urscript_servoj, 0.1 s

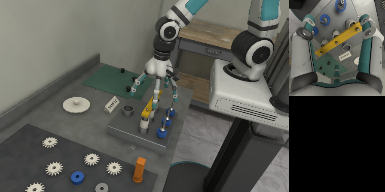R joints -26 6 137 1 36 29, 373 159 193, 0 1 -100, 100 -7 0, 158, tips 0 -90 147, 86 -28 146, 52 72 147, -53 72 147, -86 -28 146. Torso joints 734. Base. Camera 274 879 638, 15 -82 -54, -95 -27 15
servoj([-0.4564, 0.1118, 2.3982, 0.0259, 0.6260, 0.5050])
rq_move(0)
set_thumb([0.000, -0.090, 0.147])
set_index([0.086, -0.028, 0.146])
set_middle([0.052, 0.072, 0.147])
set_ring([-0.053, 0.072, 0.147])
set_little([-0.086, -0.028, 0.146])
set_torso([0.734])
set_base([0.000, 0.000, 0.0000])

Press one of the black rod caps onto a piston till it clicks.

servoj([-0.4424, 0.0841, 2.3905, 0.0250, 0.6615, 0.4922])
rq_move(7)
set_thumb([0.000, -0.080, 0.147])
set_index([0.081, -0.026, 0.147])
set_middle([0.049, 0.069, 0.147])
set_ring([-0.050, 0.069, 0.147])
set_little([-0.081, -0.026, 0.147])
